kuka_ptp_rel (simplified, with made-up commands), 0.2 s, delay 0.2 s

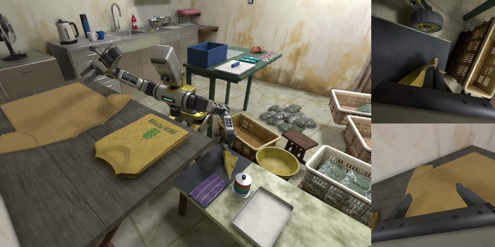R joints 130 33 -77 86 60 -106 -120, 515 -226 640, 81 -35 -46, -39 -92 1, 110. L joints -60 9 56 132 51 -115 50, -26 397 44, -33 -22 -92, -94 20 29, 3. Torso joints 5. Base. Camera 1018 773 1003, -68 -47 -56, -56 83 -2

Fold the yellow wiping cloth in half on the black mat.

L: PTP_REL {A1 -0.22, A2 -0.23, A3 0.16, A4 0.25, A5 0.08, A6 0.00, A7 -0.09}
L: GRIP(5.8)
